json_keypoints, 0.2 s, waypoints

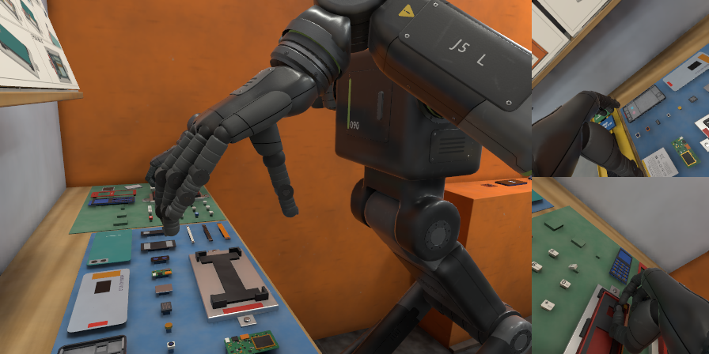R 483 -429 32, 10 -1 -100, 100 0 10, 4, tips 18 33 107, 18 59 108, 6 45 65, -10 42 58, -22 42 52. L 432 318 206, 0 0 -100, -100 0 0, 96, tips 15 12 123, 21 -106 124, 4 -106 125, -13 -107 122, -28 -104 102. Base. Camera 503 635 316, -30 -93 -23, -95 30 3
{"right": {"points": [471.5, -428.2, 151.0, 471.2, -429.0, 30.4, 495.4, -429.0, 32.7], "thumb": [17.7, 32.7, 106.6], "index": [18.1, 59.4, 108.1], "middle": [6.3, 44.5, 64.5], "ring": [-10.4, 41.6, 57.6], "little": [-21.8, 41.6, 51.9]}, "left": {"points": [431.8, 317.9, 326.4, 373.6, 317.7, 206.5, 489.6, 317.8, 206.3], "thumb": [15.0, 12.0, 123.1], "index": [21.1, -105.6, 124.2], "middle": [4.0, -106.2, 125.3], "ring": [-12.6, -106.9, 121.5], "little": [-28.2, -104.4, 102.2]}, "base": [0.0, 0.0, 0.000]}

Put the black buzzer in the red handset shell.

{"right": {"points": [469.9, -423.2, 138.7, 474.3, -429.6, 18.6, 494.1, -429.2, 20.9], "thumb": [17.7, 35.6, 104.2], "index": [19.2, 55.9, 105.6], "middle": [6.3, 44.6, 64.4], "ring": [-10.5, 41.8, 57.5], "little": [-21.2, 40.7, 52.6]}, "left": {"points": [431.7, 317.9, 326.4, 373.4, 317.8, 206.5, 489.4, 317.9, 206.3]}, "base": [0.1, 0.1, 0.000]}
